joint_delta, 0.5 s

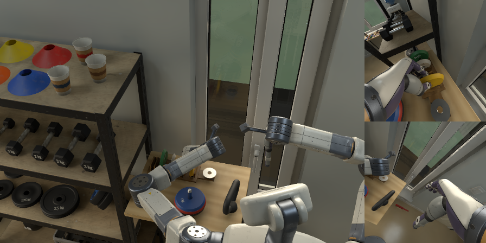R joints 118 11 -73 100 -97 106 -93, 448 51 391, 0 0 -100, 100 0 0, 96, tips 15 -12 123, 21 106 124, 4 106 125, -13 107 122, -28 104 102. L joints 68 48 -68 97 35 -108 131, 618 358 98, 34 0 -94, -3 -100 -1, 6, tips 15 -34 124, 21 -54 126, 4 -55 125, -12 -55 122, -28 -54 110. Torso joints 630. Base. Camera -564 80 1408, 72 20 -67, 24 -97 -3

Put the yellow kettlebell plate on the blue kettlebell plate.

R500502501504501501502500 L513503499502510492500494t506456475i498525487m501511495r501506497l502504498 B500500500
